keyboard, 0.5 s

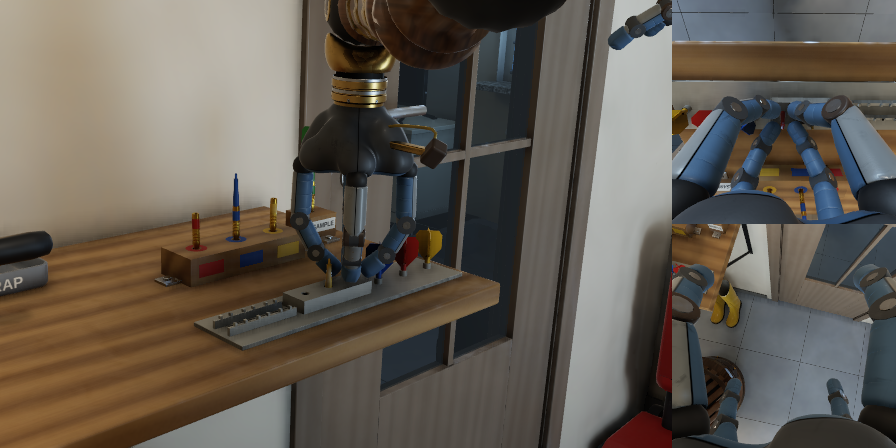R 446 114 1139, -51 77 38, 85 41 33, 195, tips 0 -110 179, 109 0 179, 0 109 179, -109 0 179. L 30 320 955, 0 100 0, 0 0 -100, 20, tips 0 20 179, 20 0 178, 0 -20 178, -20 0 179. Base. Camera 363, 1 28 96, 100 -4 0

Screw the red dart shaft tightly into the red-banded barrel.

L> x16 thumb 0 -9 0 index -8 0 0 middle 0 8 0 ring 10 0 0
